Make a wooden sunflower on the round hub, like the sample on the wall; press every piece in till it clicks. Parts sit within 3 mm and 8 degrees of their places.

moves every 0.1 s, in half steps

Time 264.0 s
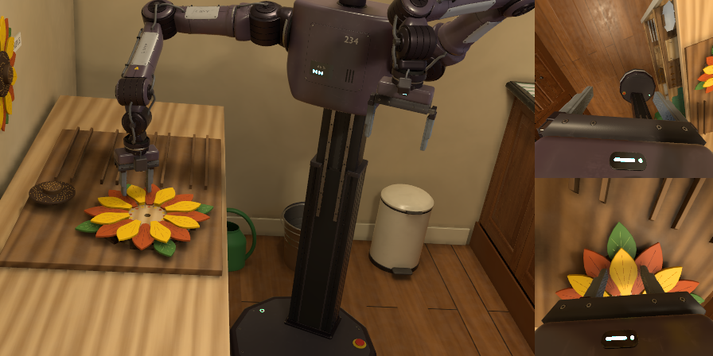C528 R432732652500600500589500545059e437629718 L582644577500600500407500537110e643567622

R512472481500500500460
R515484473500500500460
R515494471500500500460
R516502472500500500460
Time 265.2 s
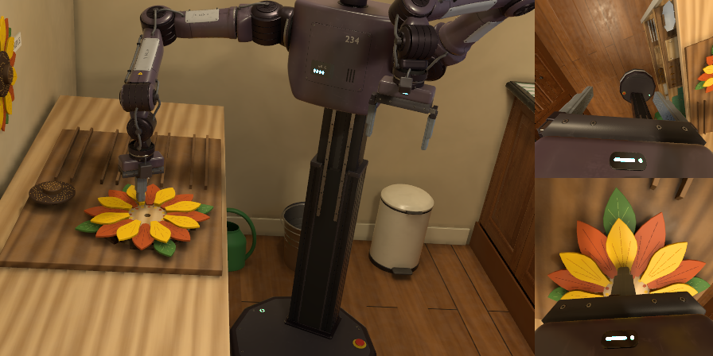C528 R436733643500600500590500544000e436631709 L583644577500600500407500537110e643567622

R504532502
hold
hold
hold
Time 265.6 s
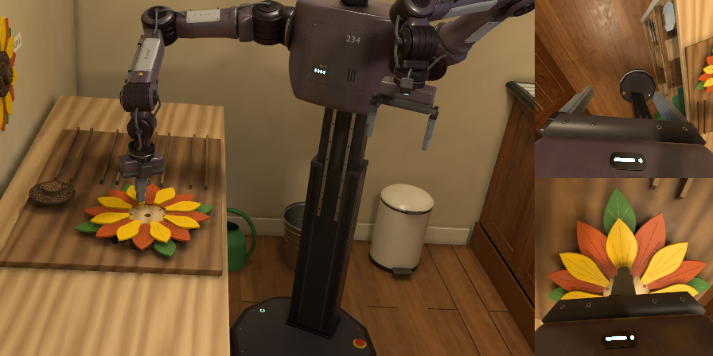C528 R436733643500600500590500544000e436632709 L583644577500600500407500537110e642567622

R502498503500500500540
R497464502500500500540
R467432503500500500540
R439424507500500500540
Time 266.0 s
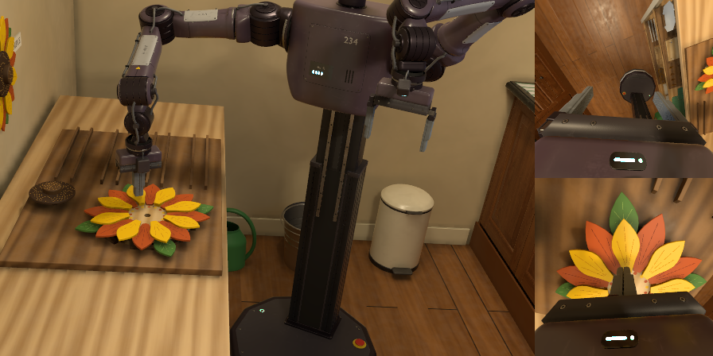C528 R433727642500600501589500545008e436630711 L582645576500600500407500537110e643568622

R412450511498500501540e497482495
R395480509498500501540e498490480
R384496506500500500528e498500460
R385502504
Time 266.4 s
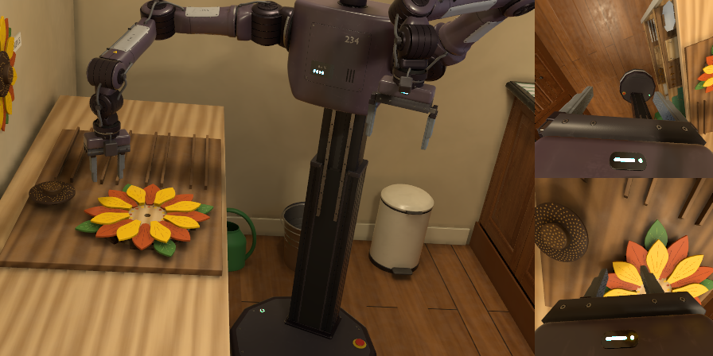C528 R410720644500600500589500545064e436627709 L583644577500600500407500537110e643567622

R391502502
R403500504
R420498504
R432500506
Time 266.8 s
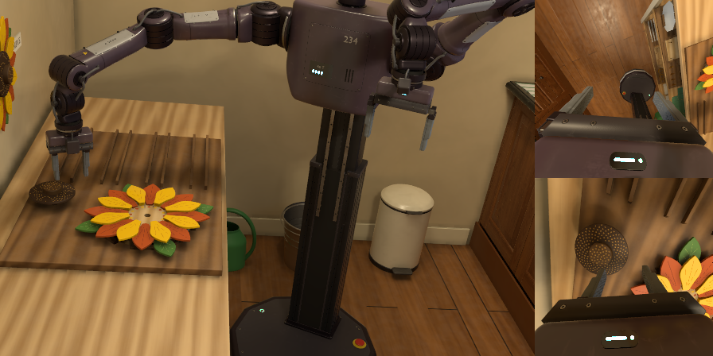C528 R388721644501600500589499545065e437629695 L582644576500600500407500537110e643567622

R450504505e525518403
R468506504501502502500e530518411
R476504502e533524424
R478500498499500503500
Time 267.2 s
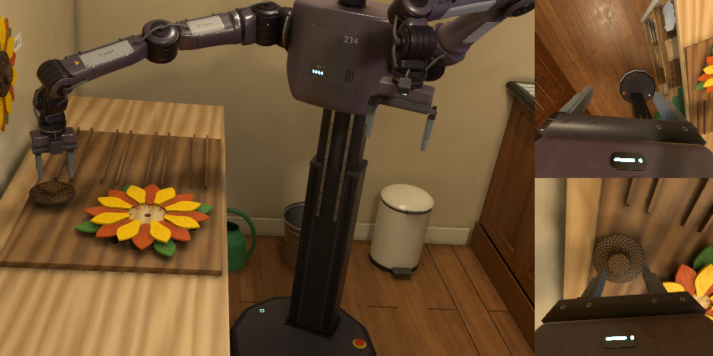C528 R378723645501600500590499544065e443633677 L582644576500600500407500537110e643568623

R488504500
R500506504
R505504504
R505500504
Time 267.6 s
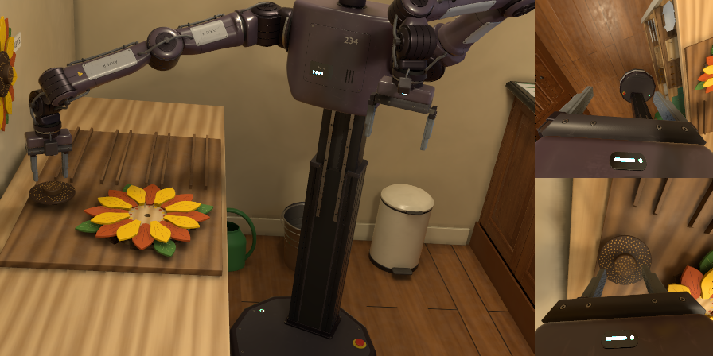C528 R376724644500600500590500544065e446636674 L582644577500600500407500537110e643568623

hold
hold
R508508502
R509524504e500508504
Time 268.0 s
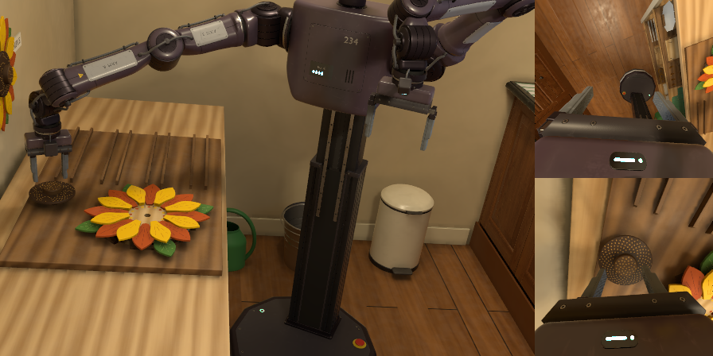C528 R376725644500600500590500544065e446636674 L582644576500600500407500537110e643568623

R509532504e502512503
R506530503e504518495
R505520501e508520493
R505510501
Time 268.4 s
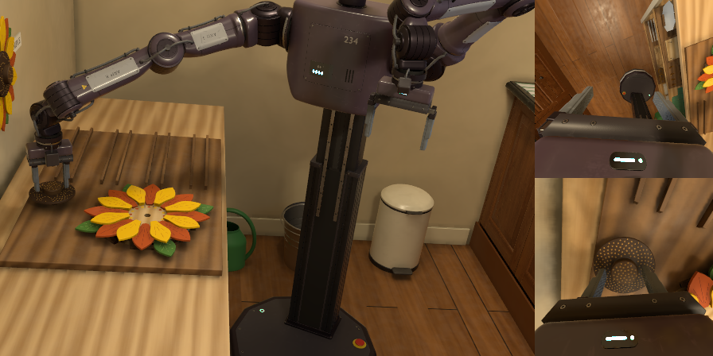C528 R376732644500600500590500544065e446639674 L582644577500600500407500537110e643568623

R505502501
hold
hold
R506496503500498500471
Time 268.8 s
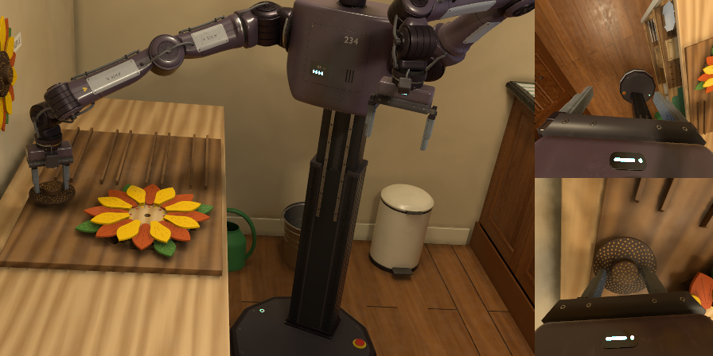C528 R376732644500600500590500544065e446640674 L582644577500600500407500537110e643568623

hold
hold
hold
hold
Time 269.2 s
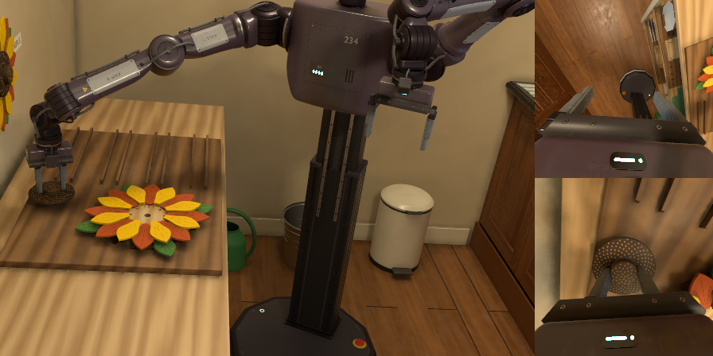C528 R376732644500600500589500545048e446640674 L582644577500600500407500537110e643568623

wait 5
R507496505
R510494506
hold
hold
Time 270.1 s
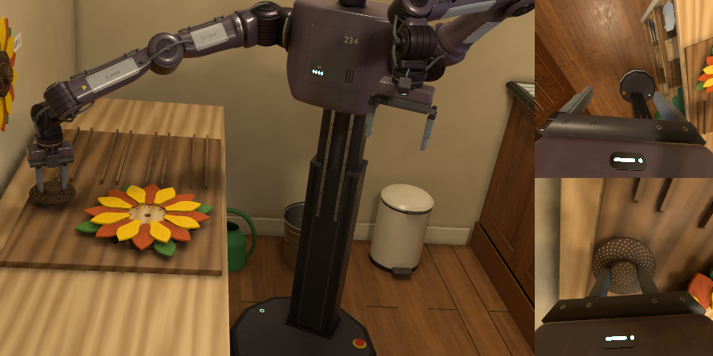C528 R377732644500600500589500545048e446639675 L582644577500600500407500537110e643568623

hold
R508496502
R508488502
R508464502
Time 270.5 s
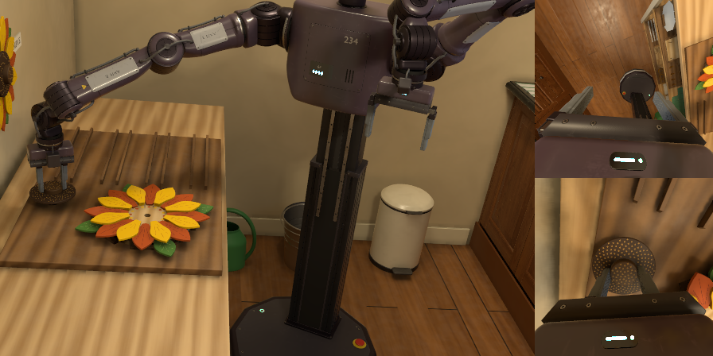C528 R377732644500600500589500545048e446638675 L582644577500600500407500537110e643568623

R518450504500502500500
R538456499e470442556
R558466492e470446572
R565472488
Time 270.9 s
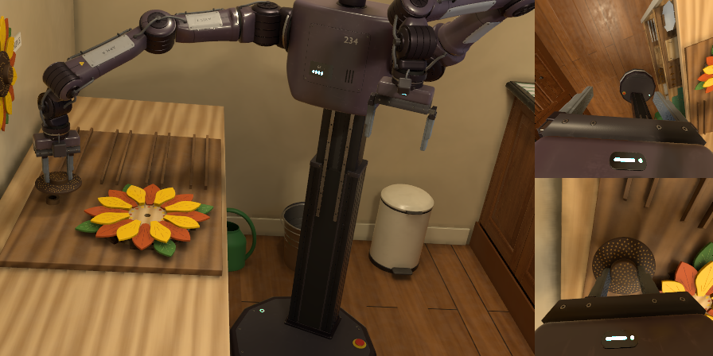C528 R383723643500600500590500544048e439627687 L582644577500600500407500537110e643567623

R584480482499498498500
R610490474
R621494470
R626496470
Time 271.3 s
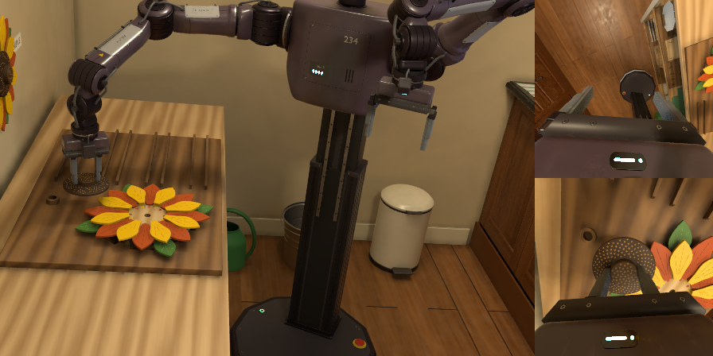C528 R404720638500600500590500545048e436623700 L582644577500600500407500537110e643567623

R624498471e501494506
R619498474
R608496475
R597498480
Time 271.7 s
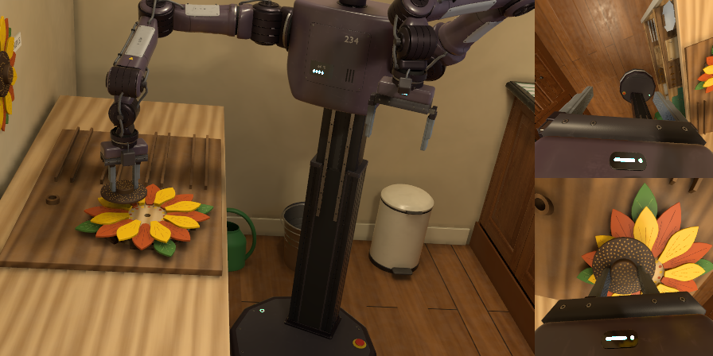C528 R430720632500600500590500545048e436623701 L583644577500600500407500537110e643567622

R580506482
R564514487500500500500
R542520492
R520526498
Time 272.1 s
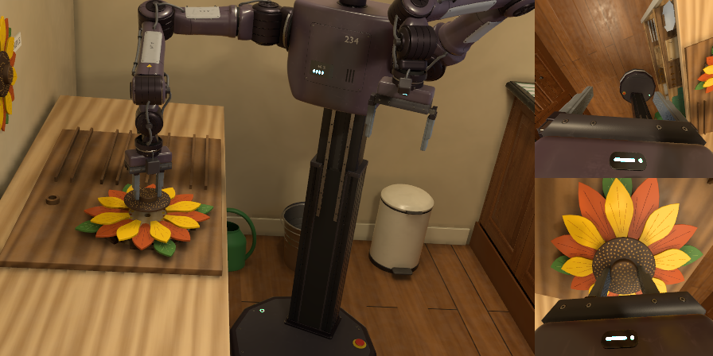C528 R443723629500600500590500544048e437624697 L583644576500600500407500537110e643567622

R505520501
hold
hold
hold
R503498501
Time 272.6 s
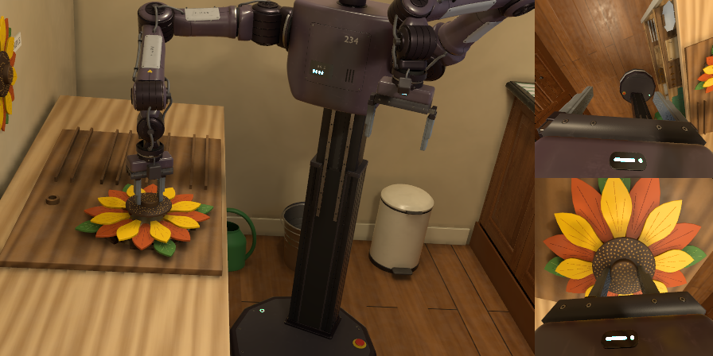C528 R444726629500600500590500545048e437625696 L582644577500600500407500537110e643567622

hold
hold
R500500500
hold
R500498500
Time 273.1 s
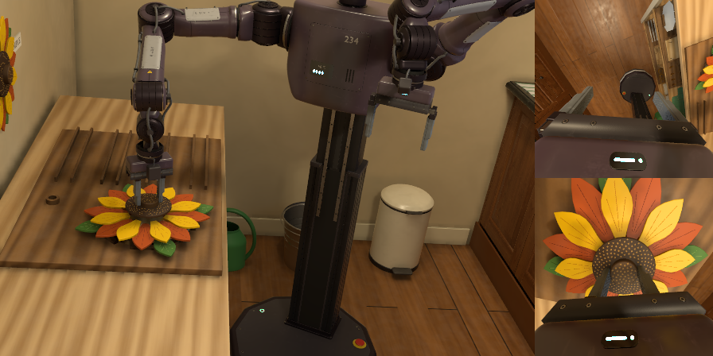C528 R444726629500600500590500545048e437626696 L582644577500600500407500537110e643567622

hold
hold
R501502502
R501506502
R501508502e501498490
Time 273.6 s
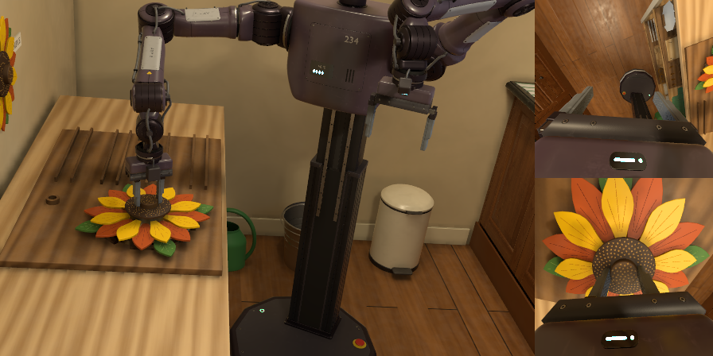C528 R443727629500600500590500545048e437626696 L583644577500600500407500537110e643567622

R501508502e502496487
R503508501
R504508502
hold
